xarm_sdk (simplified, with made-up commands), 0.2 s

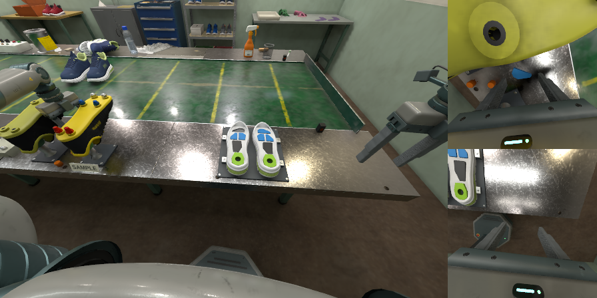R 441 -391 207, 0 0 -100, 0 -100 0, 88. L 568 743 56, -2 -7 -100, 98 -21 0, 87. Base. Head 8 49. Camera 131 12 545, 64 9 -76, 14 -99 0
right.set_servo_cartesian([440.6, -391.3, 206.7, 179.9, 0.0, 0.0])
right.set_gripper_position(584)
left.set_servo_cartesian([568.1, 743.2, 55.6, -179.8, 4.2, 78.2])
left.set_gripper_position(580)
base.move(0.0, 0.0, 0.0)
head.move(8.0, 49.4)

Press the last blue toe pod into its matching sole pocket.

right.set_servo_cartesian([440.6, -391.4, 206.6, 179.9, 0.0, 0.0])
left.set_servo_cartesian([567.4, 742.7, 46.7, -179.8, 4.2, 78.2])
head.move(7.9, 49.4)
